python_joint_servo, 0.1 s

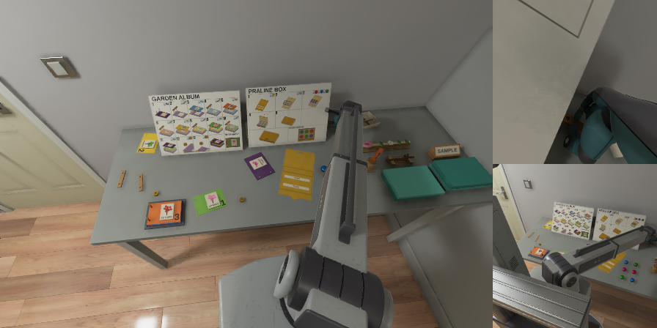R joints 30 77 292 5 -39 -1, 813 -404 20, 4 6 -100, 87 -50 0, 0, tips 18 35 105, 19 60 105, 7 33 72, -8 29 65, -17 30 58. Torso joints 675. Base. Camera 26 161 864, 57 -7 -82, -12 -99 0
arm.servo_j([0.521, 1.339, 0.292, 0.091, -0.689, -0.022])
arm.gripper.move(0.000)
arm.move_thumb(0.018, 0.035, 0.105)
arm.move_index(0.019, 0.060, 0.105)
arm.move_middle(0.007, 0.033, 0.072)
arm.move_ring(-0.008, 0.029, 0.065)
arm.move_little(-0.017, 0.030, 0.058)
torso.move(0.675)
base.move(0.000, 0.000, 0.000)

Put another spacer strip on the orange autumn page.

arm.servo_j([0.521, 1.343, 0.291, 0.091, -0.693, -0.022])
arm.move_thumb(0.018, 0.042, 0.101)
arm.move_index(0.020, 0.052, 0.100)
arm.move_middle(0.007, 0.033, 0.070)
arm.move_ring(-0.008, 0.029, 0.063)
arm.move_little(-0.016, 0.031, 0.059)
